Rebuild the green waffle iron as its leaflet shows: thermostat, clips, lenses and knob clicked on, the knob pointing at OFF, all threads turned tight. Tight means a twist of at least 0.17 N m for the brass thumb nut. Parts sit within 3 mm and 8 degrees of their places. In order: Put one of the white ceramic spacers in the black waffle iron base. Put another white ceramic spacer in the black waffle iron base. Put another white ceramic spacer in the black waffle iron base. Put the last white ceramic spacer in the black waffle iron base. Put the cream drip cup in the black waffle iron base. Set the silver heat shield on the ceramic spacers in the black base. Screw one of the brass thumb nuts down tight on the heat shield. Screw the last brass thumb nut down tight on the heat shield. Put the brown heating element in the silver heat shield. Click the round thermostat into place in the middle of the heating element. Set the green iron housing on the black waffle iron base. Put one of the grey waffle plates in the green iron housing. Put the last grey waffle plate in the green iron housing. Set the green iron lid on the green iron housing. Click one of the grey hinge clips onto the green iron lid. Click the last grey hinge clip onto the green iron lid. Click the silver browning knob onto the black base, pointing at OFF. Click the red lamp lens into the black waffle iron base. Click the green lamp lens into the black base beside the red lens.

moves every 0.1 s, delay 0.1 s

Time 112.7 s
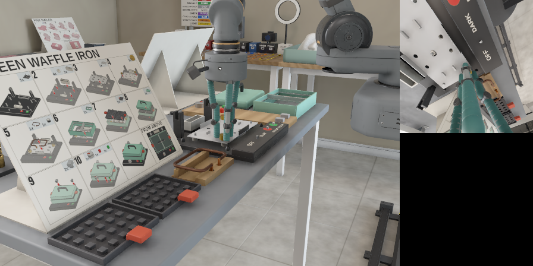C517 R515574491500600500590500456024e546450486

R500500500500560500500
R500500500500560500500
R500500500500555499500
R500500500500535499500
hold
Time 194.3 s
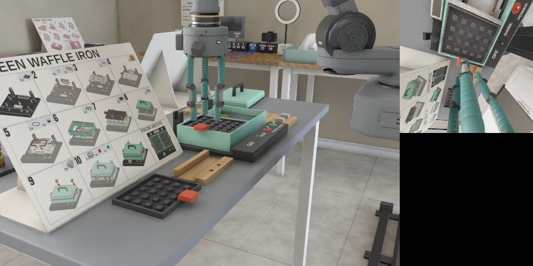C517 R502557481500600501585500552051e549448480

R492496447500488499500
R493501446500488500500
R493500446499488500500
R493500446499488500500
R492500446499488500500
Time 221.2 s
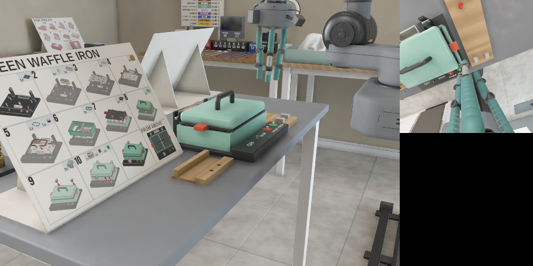C517 R551547540497600501513499599040e591441506

R515532511500488498500
R509532506500493499500
R504531503
R502525501501499500500
R501517500
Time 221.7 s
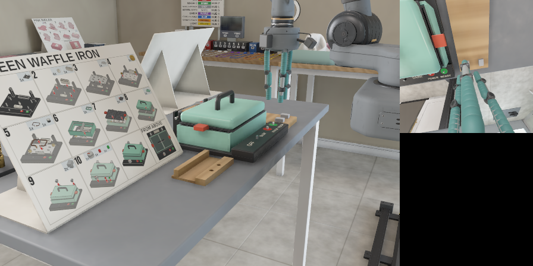C517 R558562545500600500492500600040e584443518

R500509500
hold
hold
hold
hold
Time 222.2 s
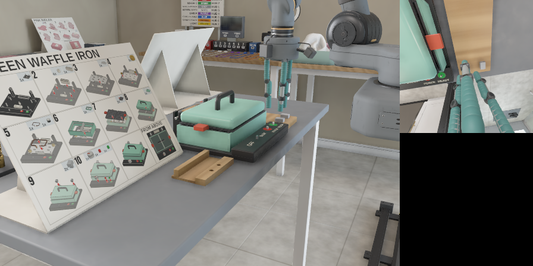C517 R559568545500600500491500600040e581445522

R500503502500503500500
R500507503500506500500
R500513503500506500500
R500518502500505500500e489508518
R500519501e491510520
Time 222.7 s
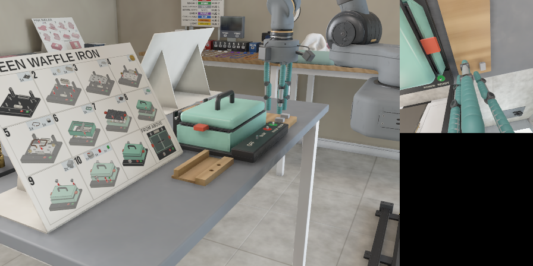C517 R559570546500600500497500600040e578446524

R500516501e492509516
R500509500e496505508
hold
hold
R500500500500500500471
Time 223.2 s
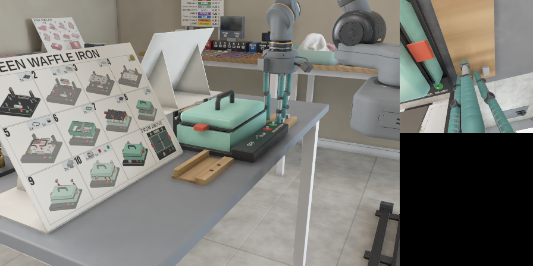C517 R559578546500600500500500600040e574449531

hold
hold
hold
hold
hold
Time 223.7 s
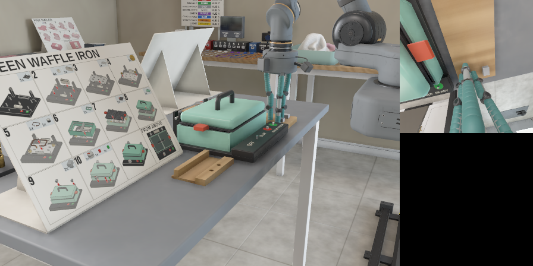C517 R559578546500600500500500600023e574449531

hold
hold
hold
hold
R500488500
R500474500
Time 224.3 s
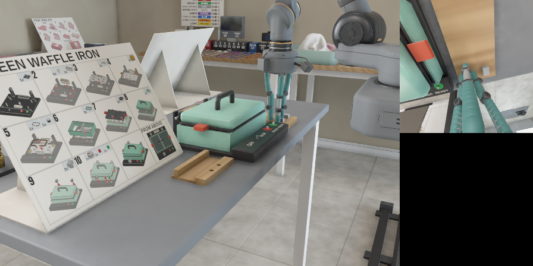C517 R559578546501600500500500600022e574449531

R498462499
R494456497
R487453494
R481454490
R473460485
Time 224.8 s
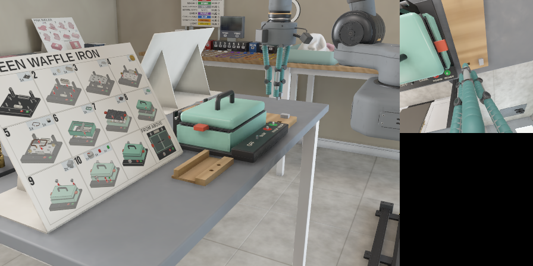C517 R555556544500600501500499600022e588443518

R466467482
R459476480
R455484478
R454491476
R453496475
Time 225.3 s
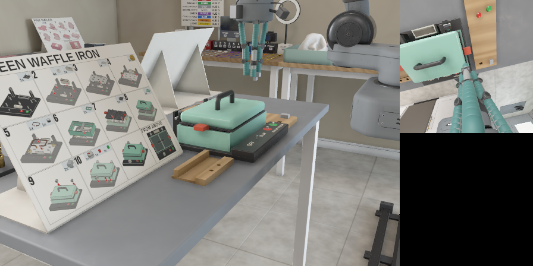C517 R535542535501600500500500600022e583442510

R453499476
R453500477
R453500477
R453500476
R453500476
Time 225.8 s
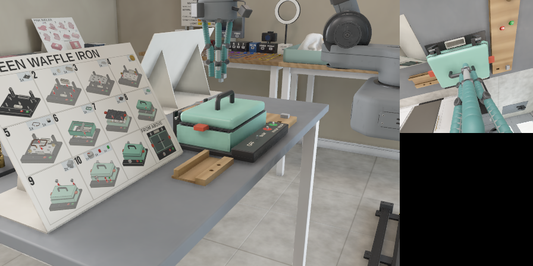C517 R509541522501600500500500600022e564446507

R454501477
R456504478
R459510480
R470519485
R483527491
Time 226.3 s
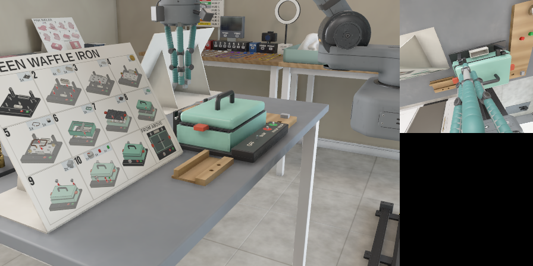C517 R486544511502600500500500600022e543455501

R493525497
R499518500
R501510501
hold
hold
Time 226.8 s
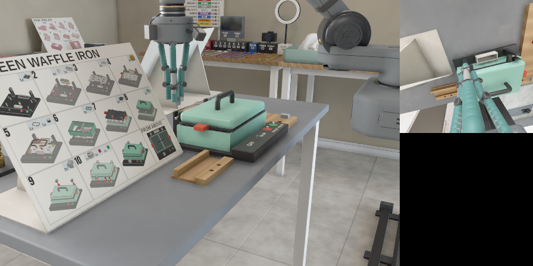C517 R483554510500600500500500600022e537459501

hold
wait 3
R501503499503499506500
R502506499507499512500
R504506498508500515500
R503505497507500514500
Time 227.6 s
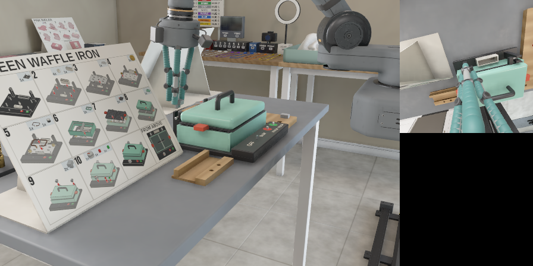C517 R484556509489599507500493600022e542455499

R501506498504500508500
R500506499
R500504499
R501502499
R502501499
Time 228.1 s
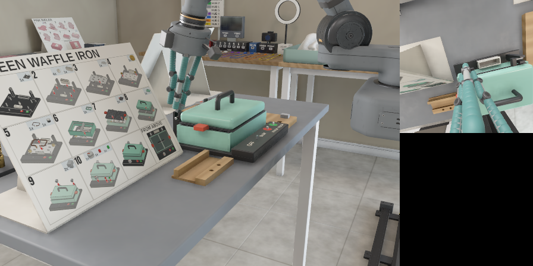C517 R484558509479597512501488599022e547451496

hold
R500502500497500494500
R498503501494500489500
R497505502492500486500
R497506502493500487500
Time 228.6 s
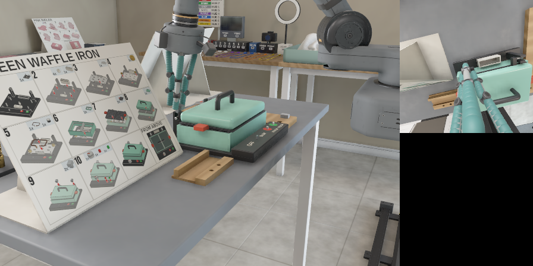C517 R484559509490599506500494600022e543454498

R498505500495500492500
R499505500
R500502500
hold
hold
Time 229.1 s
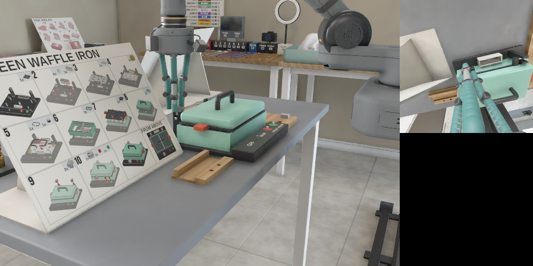C517 R483561509500600500499500600022e536460501

R500504500
R500506500
R500508500
R500509500
hold
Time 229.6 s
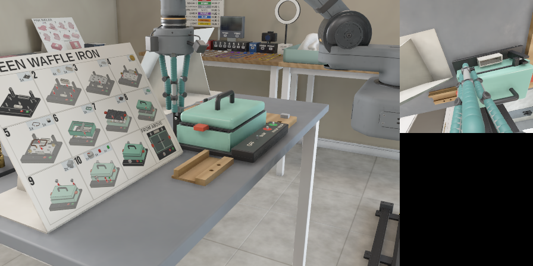C517 R483561509500600500499500600022e536461501

hold
R500504500
R500500500
R500498500
R500496500
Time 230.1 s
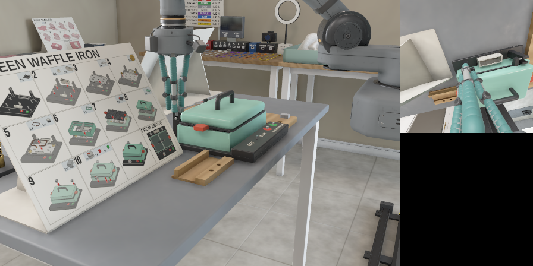C517 R483561509500600500499500600022e536461501

hold
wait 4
R500498500
R500500500500500500510
hold
hold
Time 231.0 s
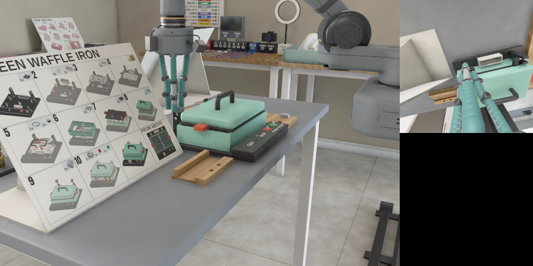C517 R483561509500600500500500600026e536460501

hold
hold
hold
R501487500
R502473501
R511464506
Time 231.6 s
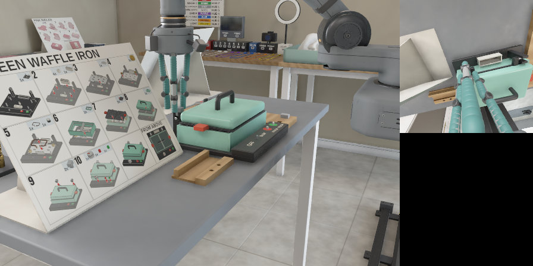C517 R483559509500600500499500600032e536460501

R522464513500500500508
R535476521
R544490527
R548498529
R548500528
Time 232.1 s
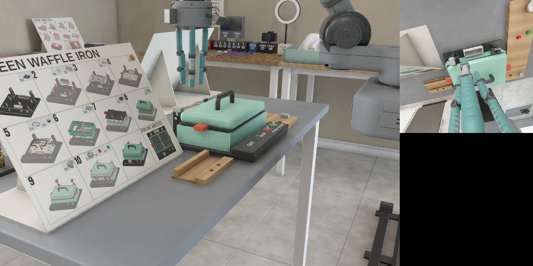C517 R497545517499600500499500600040e552450505

R548500528
R548500529500501498500
R548500529
R547500529500501499500
R547500528
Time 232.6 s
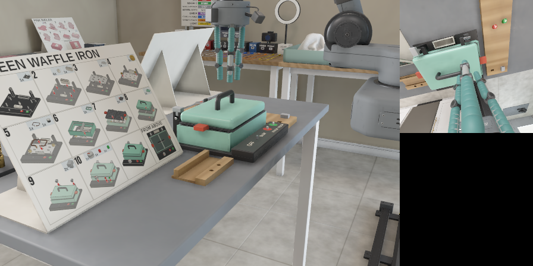C517 R523545532499600500500500600040e572444511

R547500528
R547501528
R547503529
R545509527500501499500
R542516525
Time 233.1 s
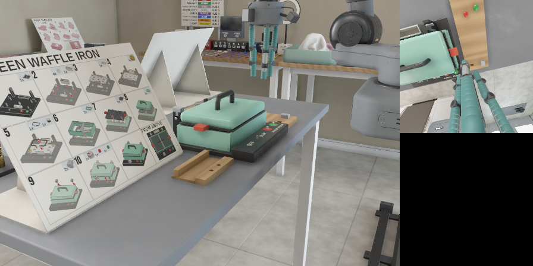C517 R548545547499600500500500600040e589442515

R533524520
R523531514
R513535508
R507535504
R503529501
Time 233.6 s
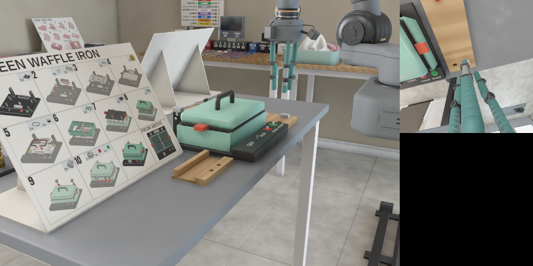C517 R564559556500600499501501600040e592443524

R501520500
R499510500
R499503500
hold
hold
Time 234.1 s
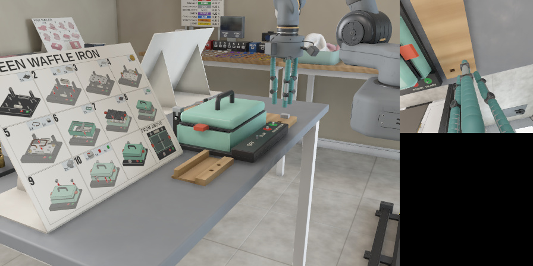C517 R565568556500600500501500600040e587446530

hold
R500511502
R499521503500499500500
R499524503
R500521501
R501512500
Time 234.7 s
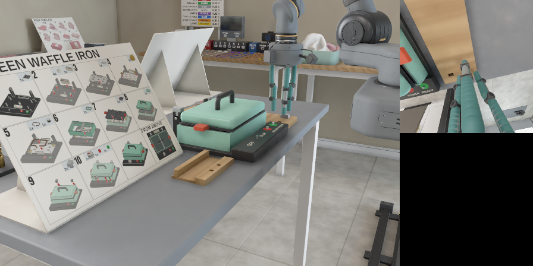C517 R565575557500600500500500600040e582449536

hold
R500500500501499500471
hold
R500500500500500500500
R500500500
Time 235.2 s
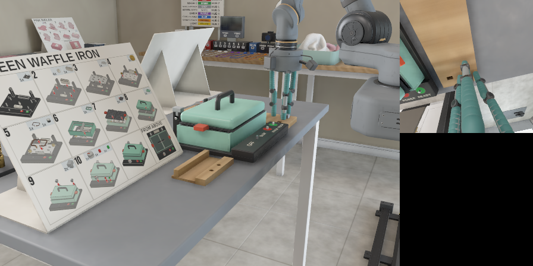C517 R565579557500600501499499600033e580451538

hold
hold
hold
hold
hold
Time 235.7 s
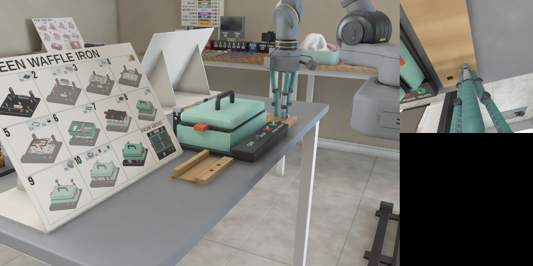C517 R565579557500600500500500600022e580451538

hold
R500487500
R499473500
R495460499
R490454498
R481453496
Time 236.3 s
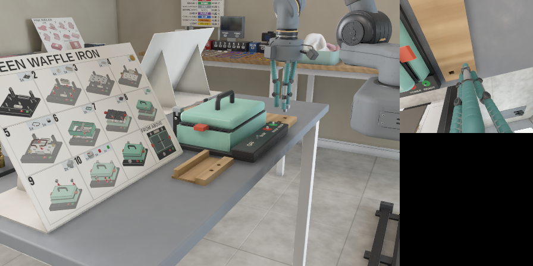C517 R564568557500600501500499600022e586446530

R471457494
R460467492
R453477491
R448487490
R446494489
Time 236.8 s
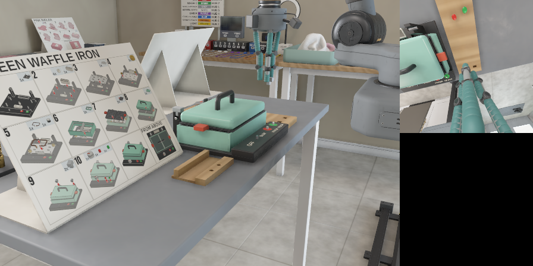C517 R548548554500600500500500600022e585443520

R445498489
R445499489500499501500
R446500489
R448502490
R456509492
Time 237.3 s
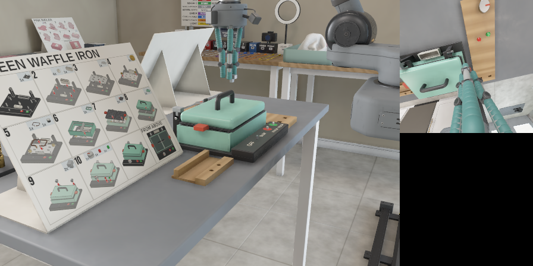C517 R519546549501600500499500600022e565449521

R466516493
R481518496
R494517499
R500510500
R501503501
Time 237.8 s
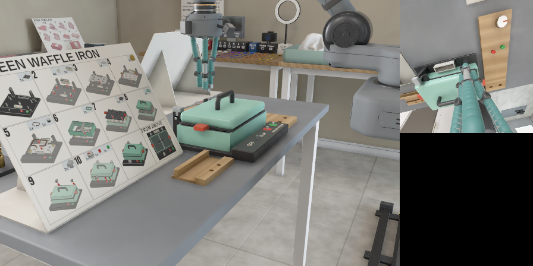C517 R504553546501600500499500600022e552456521

hold
hold
hold
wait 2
R501503500503500506500
R502505499507500512500
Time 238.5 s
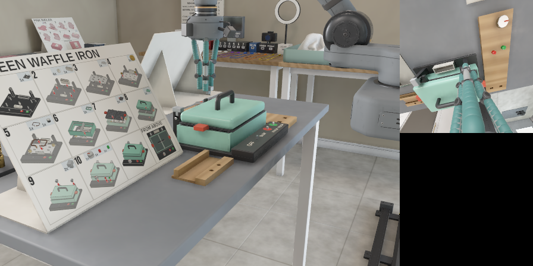C517 R504555546499600501499499600022e552455522

R504505499508500514500
R504504499507500513500
R501505499504500508500
R500505500
R500504500
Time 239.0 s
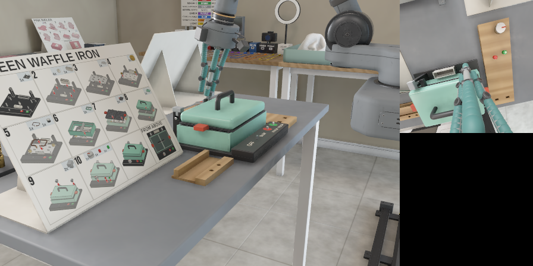C517 R505558546479597512501488599022e562449517

R501502500500500500500
R502500499
R502500499500500499500
R500501500497500494500
R499503501494500489500
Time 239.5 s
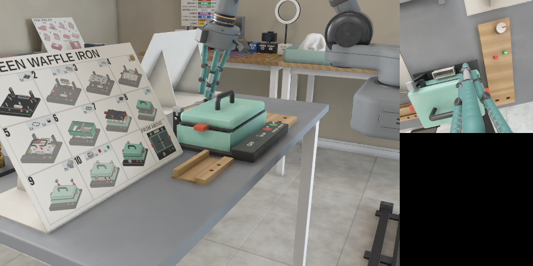C517 R505558546480597512500488599022e562449517

R498505501492500486500
R497506501492500486500
R498506500495500491500
R500506500
hold
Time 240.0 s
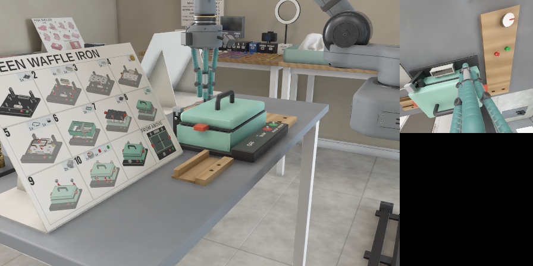C517 R504561546501600499499501600022e550458523

hold
hold
R500504500
R500506500
R500508500
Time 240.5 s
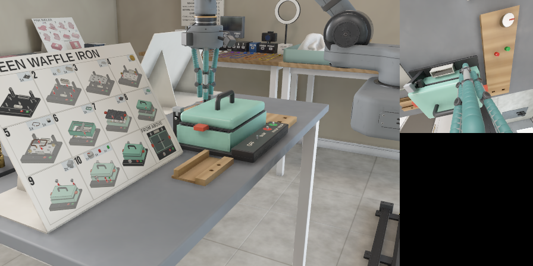C517 R504561546500600500499500600022e550457523

R500509500
R501509500
hold
hold
R501504500
R501500500
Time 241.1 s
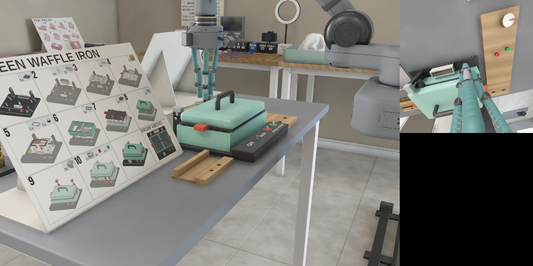C517 R504561546500600500499500600022e549458523

R501498500
R501497500
hold
R500496500
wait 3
R501498500
R501500500500500500510
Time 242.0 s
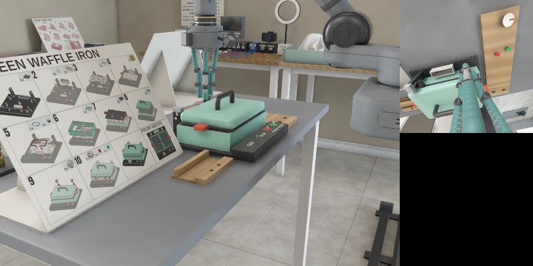C517 R504561546500600500499500600022e550457523

hold
hold
hold
hold
hold
R500488500
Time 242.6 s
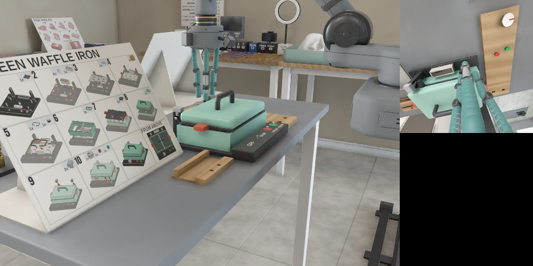C517 R504561546500600500499500600032e550457523

R499476501500502500518
R499474509500513500500
R499480517500524500500
R498490524500531499500
R497498526500535499500
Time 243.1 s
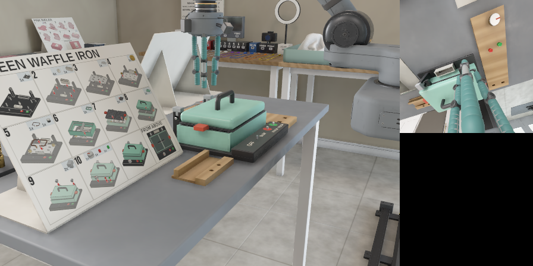C517 R504551550500600500517500599046e552456523

R497501526500536500500
R497500526501536500500
R498500526501535500500
R497500526500535500500
R497500526500535500500
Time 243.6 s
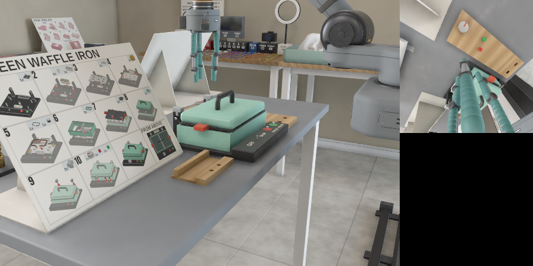C517 R503550564501600500574500567050e548461530

R497500526501535500500
R497501526501535500500
R497500526501535501500
R497500527501535501500
R497502526501535500500
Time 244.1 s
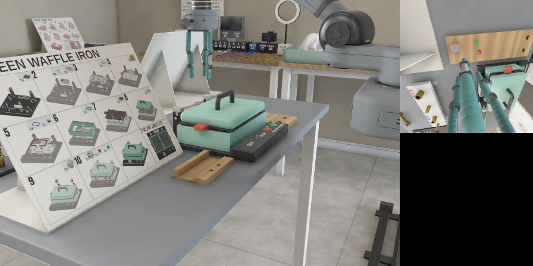C517 R502551576501600499599499514050e545470539

R497510525501533500500
R497519522500530500500
R498528515500521500500
R499532509501511500500
R498528503
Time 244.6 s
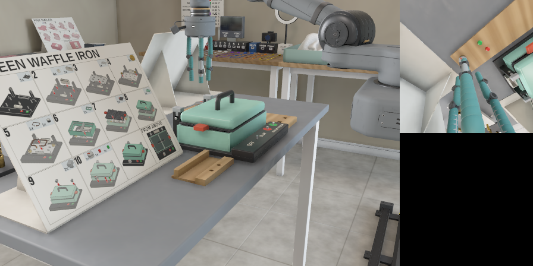C517 R501558590501600499588499453050e542485548

R498520501501500501500
R499510501
hold
hold
hold
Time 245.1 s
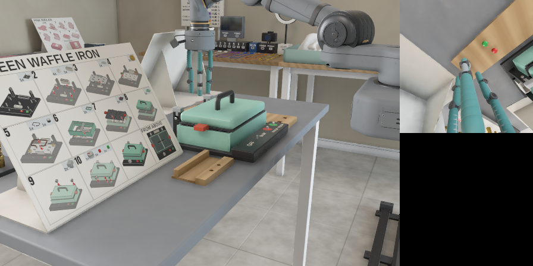C517 R501567590500600500587500450050e541487548

hold
R500507500500501500500
R500515499
R500519500
R500518500
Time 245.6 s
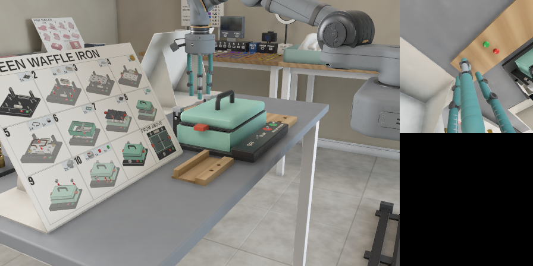C517 R501570590500600500586500450050e541487548

R500516500
R500512500
R500507500
R500503500500501500500
R500500500
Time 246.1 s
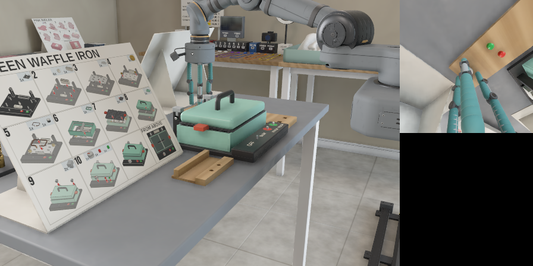C517 R501578590500600500586500450050e540490548

R500499500500500500475
hold
hold
hold
hold
